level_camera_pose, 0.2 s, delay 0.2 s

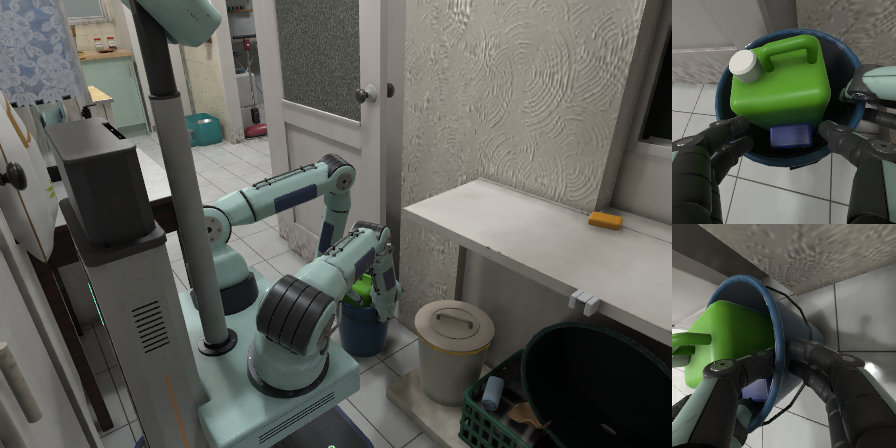R 122 1091 1383, -2 75 66, 40 61 -68, 5, tips 0 -12 176, 15 14 178, -15 16 178. L 2 1047 1418, 28 81 51, 73 16 -66, 90, tips 0 58 177, 15 -55 178, -15 -54 178. Camera 1354, -2 46 89, 100 4 0
R530773596498575566540561432005t500500500i500500500m500500500 L500762604528581551573516434090t500500500i500500500m500500500

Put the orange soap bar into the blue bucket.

R531769594497575566540562432009t500498499i500502499m500502500 L498750605515588546573521435059t500484500i500519500m500518500
